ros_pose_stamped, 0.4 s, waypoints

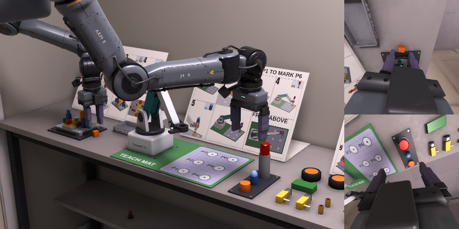R 538 -385 163, 0 0 -100, 0 -100 0, 94. L 400 249 57, 0 0 -100, -100 3 0, 37. Base. Camera -559 -1399 732, 59 74 -33, 77 -63 -3
right_pose: {position: {x: 0.5375, y: -0.3855, z: 0.1632}, orientation: {x: 1.000, y: 0.000, z: 0.000, w: 0.000}}
right_gripper: {position: 0.0940}
left_pose: {position: {x: 0.3998, y: 0.2491, z: 0.0571}, orientation: {x: -0.698, y: 0.716, z: 0.003, w: 0.000}}
left_gripper: {position: 0.0365}
base: {forward: 0.0000, left: 0.0000, turn_left: 0.000}

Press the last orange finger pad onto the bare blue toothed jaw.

right_pose: {position: {x: 0.5376, y: -0.3854, z: 0.1632}, orientation: {x: 1.000, y: 0.000, z: 0.000, w: 0.000}}
left_pose: {position: {x: 0.3996, y: 0.2484, z: 0.0456}, orientation: {x: -0.698, y: 0.716, z: 0.002, w: 0.002}}
base: {forward: 0.0001, left: 0.0003, turn_left: 0.000}
